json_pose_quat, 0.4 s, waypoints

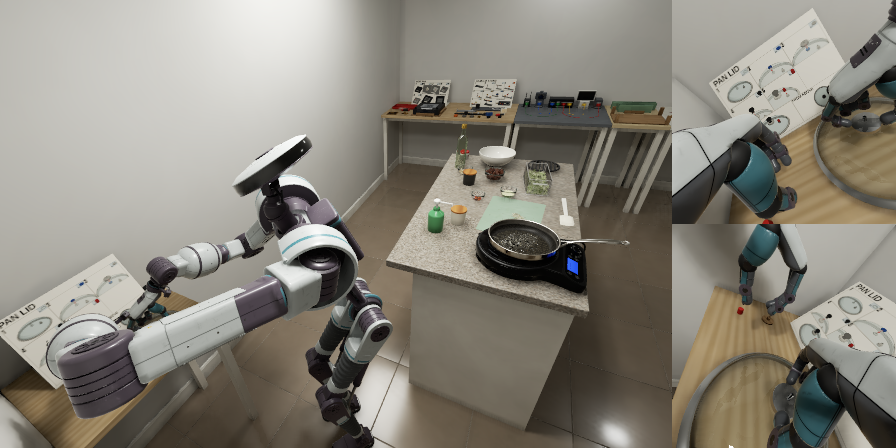R 675 -196 899, 0 0 -100, 98 18 0, 28, tips 24 25 134, 25 91 135, 9 56 79. L 775 -39 959, 0 0 -100, -72 70 0, 34, tips 21 -31 153, 33 -85 155, 9 -85 154. Base. Camera 162 872 1861, -21 -82 -54, -95 31 -10
{"right": {"position": [0.675, -0.196, 0.899], "rotation": [0.002, -0.641, -0.768, 0.000], "gripper": 0.028, "thumb": [0.024, 0.025, 0.134], "index": [0.025, 0.091, 0.135], "middle": [0.009, 0.056, 0.079]}, "left": {"position": [0.775, -0.039, 0.959], "rotation": [0.001, -0.388, 0.922, -0.002], "gripper": 0.034, "thumb": [0.021, -0.031, 0.153], "index": [0.033, -0.085, 0.155], "middle": [0.009, -0.085, 0.154]}, "base": [0.000, 0.000, 0.000]}

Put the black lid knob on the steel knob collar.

{"right": {"position": [0.675, -0.196, 0.911], "gripper": 0.034, "thumb": [0.022, 0.020, 0.140], "index": [0.024, 0.097, 0.141], "middle": [0.009, 0.055, 0.086]}, "left": {"thumb": [0.021, -0.031, 0.154]}}
